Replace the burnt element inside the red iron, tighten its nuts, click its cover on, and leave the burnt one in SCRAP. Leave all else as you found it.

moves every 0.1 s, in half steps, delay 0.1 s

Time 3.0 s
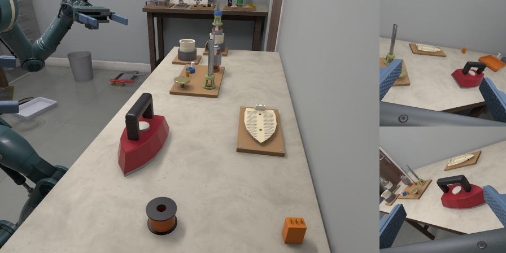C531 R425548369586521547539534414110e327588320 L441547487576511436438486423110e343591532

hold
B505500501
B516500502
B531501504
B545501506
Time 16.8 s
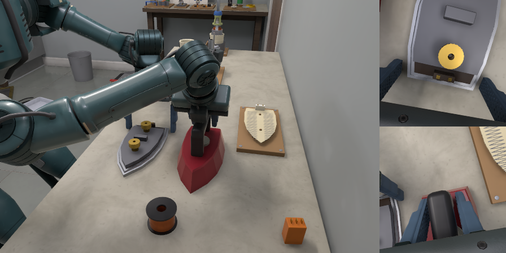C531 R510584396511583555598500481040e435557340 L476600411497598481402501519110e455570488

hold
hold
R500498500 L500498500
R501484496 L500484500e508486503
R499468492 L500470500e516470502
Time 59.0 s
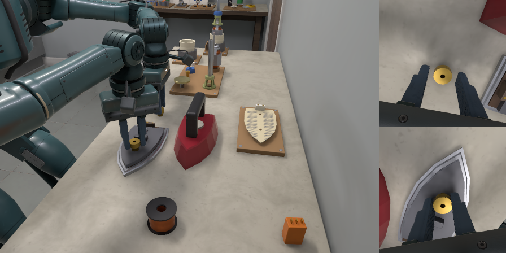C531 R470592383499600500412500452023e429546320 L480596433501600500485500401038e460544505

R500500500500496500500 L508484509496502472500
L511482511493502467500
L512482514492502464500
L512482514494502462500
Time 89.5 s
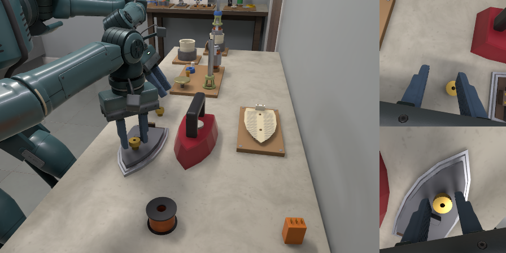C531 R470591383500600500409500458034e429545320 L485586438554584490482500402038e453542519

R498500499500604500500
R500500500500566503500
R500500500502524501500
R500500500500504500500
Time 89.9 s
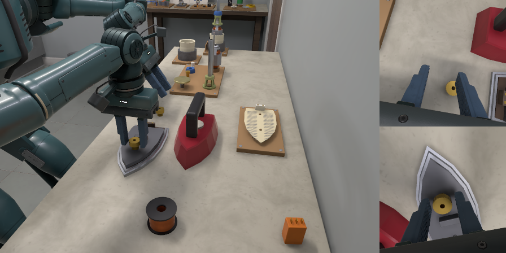C531 R470591382500600500403500526034e428547320 L485586438554584490482500402038e453542519

hold
hold
R500500500500500500466
hold
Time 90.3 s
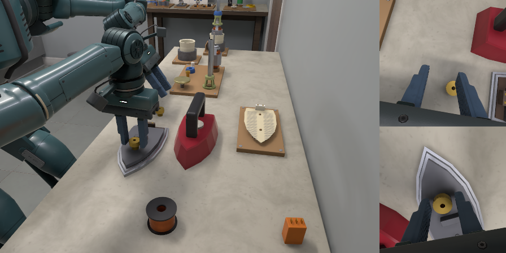C531 R470591382500600500404500528034e428547320 L485586439554584490482500402038e453542519

hold
hold
R500500500500496500500
R500498500500482500500
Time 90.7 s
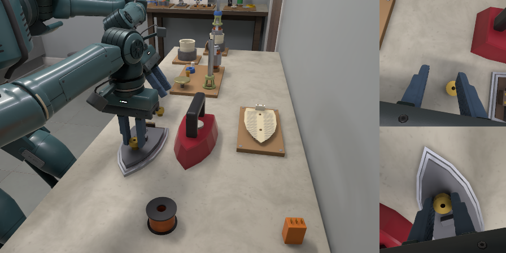C531 R470591382500600500404500528024e428547320 L485586438554584490482500402038e453542519

R500496500500466500500
R500496500500440500500
R500494500501416498500
R500494500500404497500
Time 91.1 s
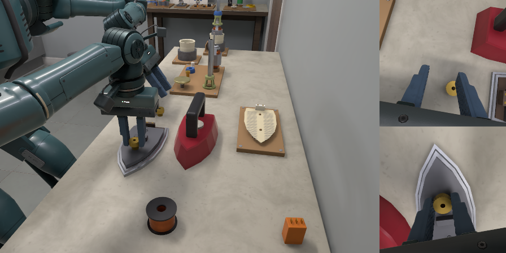C531 R470591382499600500400499502024e428546320 L485586438554584490482500402038e453542519

R500494500500404497500
R500496500500404497500
R500496500501404498500
R500496500501402498500
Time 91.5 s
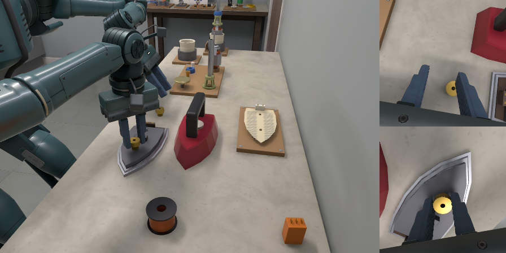C531 R470591382499600500423500437023e429545320 L485586438554584490482500402038e453542519

R500496500500402497500
R500496500500404497500
R500496500501404498500
R500496500501404498500
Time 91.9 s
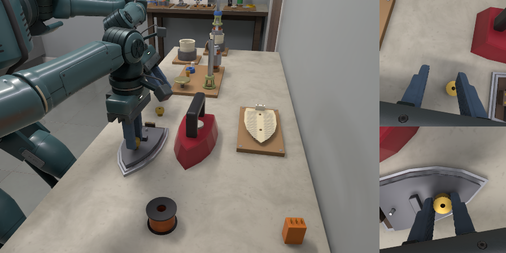C531 R470591382500600499483499401023e429543320 L485586438554584490482500402038e453542519

R500496500501402498500
R500496500501402498500
R500496500501410498500
R500496500500444500500
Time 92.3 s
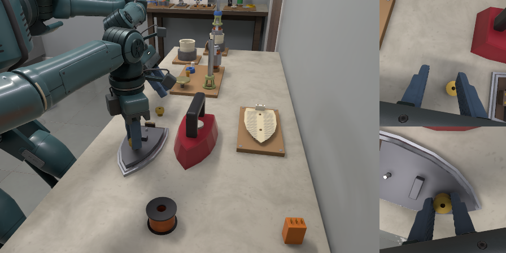C531 R470591382500600500553500415023e429542319 L485586438554584490482500402038e453542519

R500500500500478500500
R500500500500496500500
hold
R500498500
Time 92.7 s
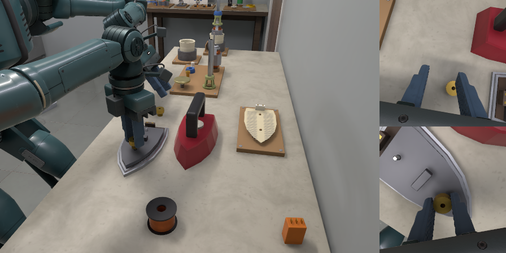C531 R470590382500600500573500431023e429541319 L485586438554584490482500402038e453542519

R500486500
R498472499500504500500 L500500497500500500492
R497468485500512500500 L495500484
R494474468500520500500 L488498466
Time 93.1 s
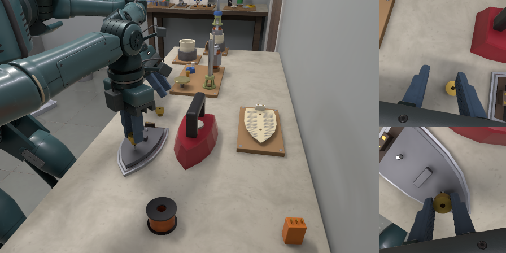C531 R470587382500600500571500429023e429540319 L485586438554584490482500402032e453542519

R492486448500526500500 L481496443
R487498435500530500500 L477496427498500499500
R485510428499534502500 L474496415500500497500
R487518427499536502500 L472496411500500497500e534504400
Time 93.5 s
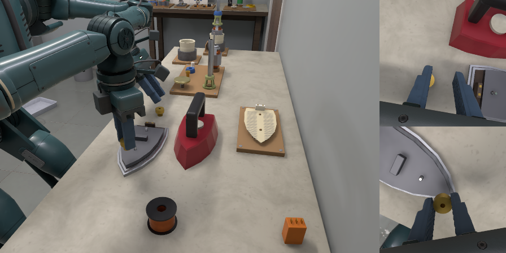C531 R467584370500600500555500417023e423538312 L481585425554584490482500402030e459543507

R488526430500534500500e453504459 L472496408e528498401
R488530433500534500500 L471496410498500499500e518502401
R490534444500530500500 L473496414e511494403
R492538458500526500500 L474498422e507480412
